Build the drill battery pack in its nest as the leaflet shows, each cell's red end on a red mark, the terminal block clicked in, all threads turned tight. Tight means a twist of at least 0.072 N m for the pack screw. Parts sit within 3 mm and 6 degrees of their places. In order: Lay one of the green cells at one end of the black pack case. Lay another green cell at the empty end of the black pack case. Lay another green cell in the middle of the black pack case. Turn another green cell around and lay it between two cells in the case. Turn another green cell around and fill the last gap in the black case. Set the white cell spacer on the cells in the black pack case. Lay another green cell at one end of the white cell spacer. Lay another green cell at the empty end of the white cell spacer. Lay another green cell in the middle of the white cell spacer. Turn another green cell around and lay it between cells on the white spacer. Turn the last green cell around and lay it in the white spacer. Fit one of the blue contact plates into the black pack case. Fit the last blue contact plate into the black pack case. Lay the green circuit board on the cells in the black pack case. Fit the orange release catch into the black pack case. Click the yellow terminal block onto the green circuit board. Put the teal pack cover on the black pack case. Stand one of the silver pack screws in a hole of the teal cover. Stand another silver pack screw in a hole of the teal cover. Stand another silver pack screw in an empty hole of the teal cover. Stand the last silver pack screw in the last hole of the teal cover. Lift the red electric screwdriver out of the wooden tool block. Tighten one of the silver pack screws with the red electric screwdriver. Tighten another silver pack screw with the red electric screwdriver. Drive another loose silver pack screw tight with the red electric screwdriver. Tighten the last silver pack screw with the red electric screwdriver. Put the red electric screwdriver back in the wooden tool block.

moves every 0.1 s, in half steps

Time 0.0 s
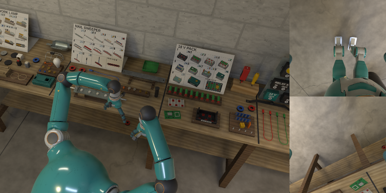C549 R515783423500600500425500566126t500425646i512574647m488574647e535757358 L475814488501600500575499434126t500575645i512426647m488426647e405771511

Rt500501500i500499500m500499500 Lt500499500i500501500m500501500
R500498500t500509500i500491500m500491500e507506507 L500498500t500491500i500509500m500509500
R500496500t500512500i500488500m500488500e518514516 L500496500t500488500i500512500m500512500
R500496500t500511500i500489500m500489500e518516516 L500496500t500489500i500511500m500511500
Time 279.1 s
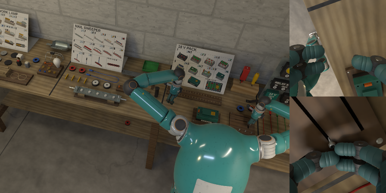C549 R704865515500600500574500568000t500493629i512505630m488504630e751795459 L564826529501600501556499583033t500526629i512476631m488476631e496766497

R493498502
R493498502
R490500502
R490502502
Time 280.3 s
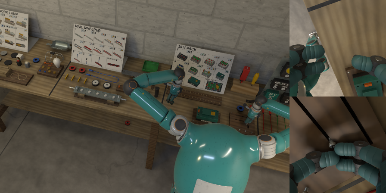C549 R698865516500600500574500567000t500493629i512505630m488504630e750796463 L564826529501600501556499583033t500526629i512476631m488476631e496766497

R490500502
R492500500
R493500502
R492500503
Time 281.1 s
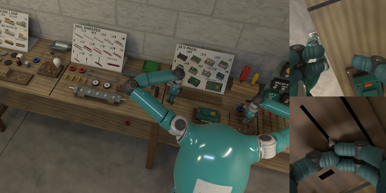C549 R695865517500600500574500567000t500493629i512505630m488504630e748797466 L564826529501600501556499583033t500526629i512476631m488476631e496766497

R490500502
R490500502
R492500500
R493500502
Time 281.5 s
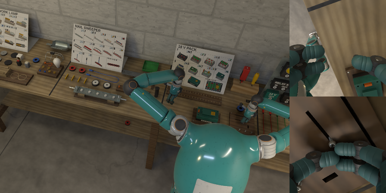C549 R692865518500600500574500567000t500493629i512505630m488504630e747798468 L564826529501600501556499583033t500526629i512476631m488476631e496766497

R492500503
R492500503
R490500502
R490500502e496494507
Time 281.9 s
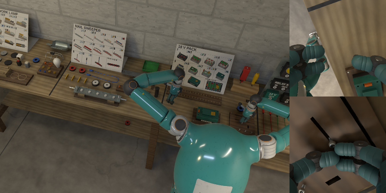C549 R690865518500600500574500567000t500493629i512505630m488504630e747799470 L564826529501600501556499583033t500526629i512476631m488476631e496766497

R492500500
R492500503
R490502502
R492500503
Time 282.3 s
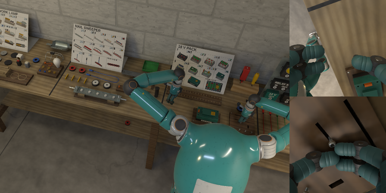C549 R689865519500600500574500567000t500493629i512505630m488504630e746798471 L564826529501600501556499583033t500526629i512476631m488476631e496766496

R490500502
R490500502
R492500500
R493500502
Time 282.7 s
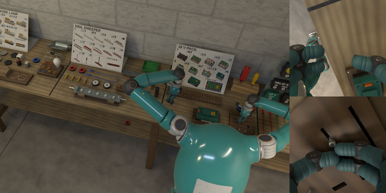C549 R687865519500600500574500567000t500493629i512505630m488504630e745799473 L564826529501600501556499583033t500526629i512476631m488476631e496766496

R493500502
R493500502
R493498502
R497492500
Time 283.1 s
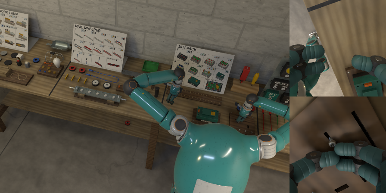C549 R685865519500600500574500567000t500493629i512505630m488504630e744799474 L564826529501600501556499583033t500526629i512476631m488476631e496766496

R499486501
R492486503t500498500i500503500m500503500
R483492504t500493501i500508501m500508501
R485496502t500490501i500511501m500511501
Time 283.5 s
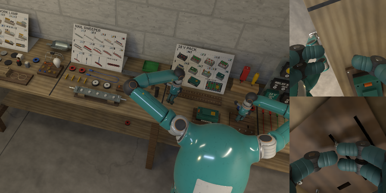C549 R683862520500600500574500567002t500489629i512509630m488509631e743798476 L564826529501600501556499583033t500526629i512476631m488476631e496766496

Rt500491500i500510500m500510500
Ri500506500m500506500
hold
hold
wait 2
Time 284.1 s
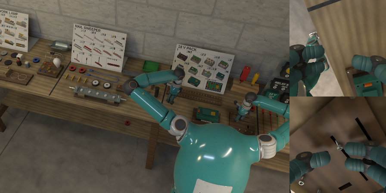C549 R683862520500600500574500567017t500482629i512516631m488516631e743798476 L564826529501600501556499583033t500526629i512476631m488476631e496766497

R504506501
R507510501
R506514503
R501512501
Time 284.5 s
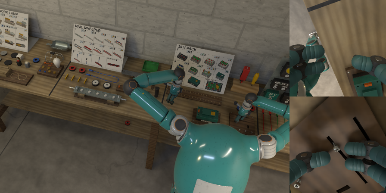C549 R684864520500600500574500567017t500482629i512516631m488516631e743799476 L564826529501600501556499583033t500526629i512476631m488476631e496766497

R500508500
hold
hold
Rt500505500i500496500m500496500
Rt500506500i500495500m500495500
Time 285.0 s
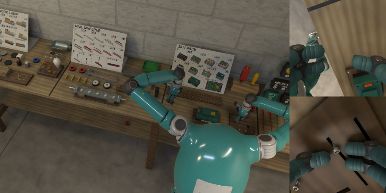C549 R684865520500600500574500567016t500483629i512516631m488516631e743800476 L564826529501600501556499583033t500526629i512476631m488476631e496766496

Ri500495500m500495500
Rt500504500i500495500m500495500
Rt500503500i500495500m500495500
Rt500503500i500495500m500495500
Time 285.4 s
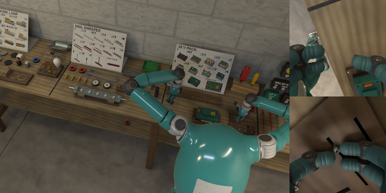C549 R684865520500600500574500567004t500489629i512510631m488510631e743800476 L564826529501600501556499583033t500526629i512476631m488476631e496766496

Rt500503500i500495500m500495500
Rt500500499i500499499m500500499
Rm500501499
hold
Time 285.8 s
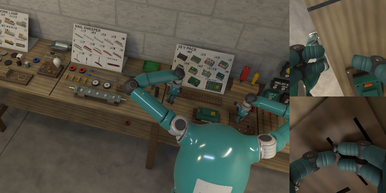C549 R684865520500600500574500567002t500489630i512508631m488507630e743800476 L564826529501600501556499583033t500526629i512476631m488476631e496766497

Rt500502499i500498499m500499500
hold
hold
R500498500
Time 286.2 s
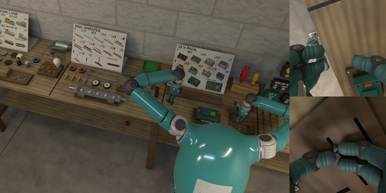C549 R684865520500600500574500567001t500489629i512509631m488506630e743800476 L564826529501600501556499583033t500526629i512476631m488476631e496766497

R500496500
R500494500
R500494500
hold
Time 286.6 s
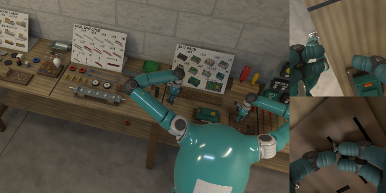C549 R684864520500600500574500567001t500489629i512509631m488506630e743799476 L564826529501600501556499583033t500526629i512476631m488476631e496766497

hold
hold
R494500500
R490500502
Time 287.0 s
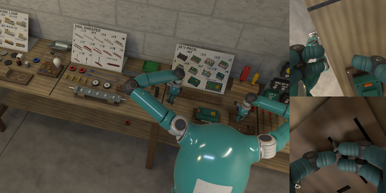C549 R683864520500600500574500567001t500489629i512509631m488506630e743799476 L564826529501600501556499583033t500526629i512476631m488476631e496766497

R487498502
R489498503
R490498502
R493498502
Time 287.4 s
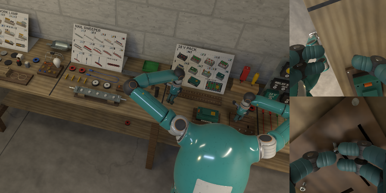C549 R681863521500600500574500567001t500490629i512509631m488506630e741800478 L564826529501600501556499583033t500526629i512476631m488476631e496766497

R493500502
R493500502
R497504500
R501508499
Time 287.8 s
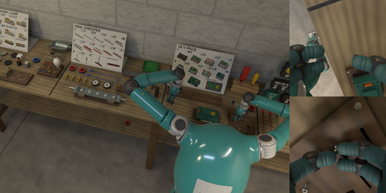C549 R680864521500600500574500567000t500490629i512508631m488506630e741800479 L564826529501600501556499583033t500526629i512476631m488476631e496766496

R501510499
R501508499
R500504500
hold
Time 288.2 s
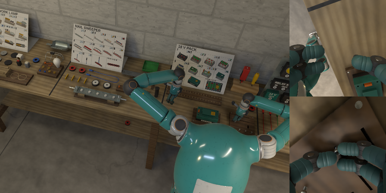C549 R680865521500600500574500567000t500490629i512508631m488506630e741801479 L564826529501600501556499583033t500526629i512476631m488476631e496766496

hold
R500496500
R500490500
R500484500
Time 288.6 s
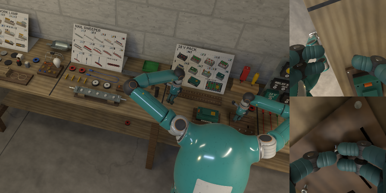C549 R680864521500600500574500567000t500490629i512508631m488506630e741800479 L564826529501600501556499583033t500526629i512476631m488476631e496766497

R500482500
R500484500
R500486500
hold
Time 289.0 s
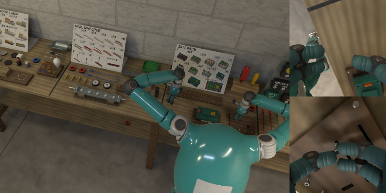C549 R680860521500600500574500567000t500490629i512508631m488506630e741798478 L564826529501600501556499583033t500526629i512476631m488476631e496766496

hold
hold
R489494503500494500500
R476488505500486500500
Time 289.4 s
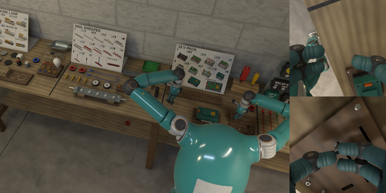C549 R679860521500600500573500568000t500490629i512508631m488506630e740798479 L564826529501600501556499583033t500526629i512476631m488476631e496766497

R454480509500472500500
R433474514500460500500
R414464519500450500500
R402460521500444500500e427482571
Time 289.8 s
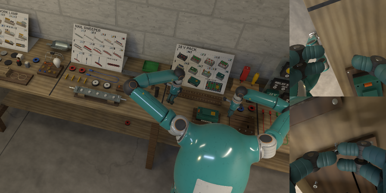C549 R663853525500600500547500588000t500490629i512508631m488506630e731798489 L564826529500600501556499583033t500526629i512476631m488476631e496766497

R407462518501448499500
R423468513500456500500
R445474512501468501500
R469486507500480500500
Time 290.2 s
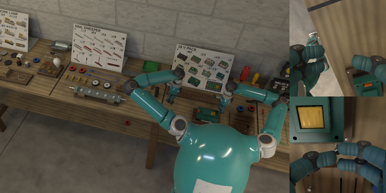C549 R648847528500600500519500598000t500490629i512508631m488506630e718794500 L564826529501600501556499583033t500526629i512476631m488476631e496766497

R486494503
hold
hold
hold
R499506501
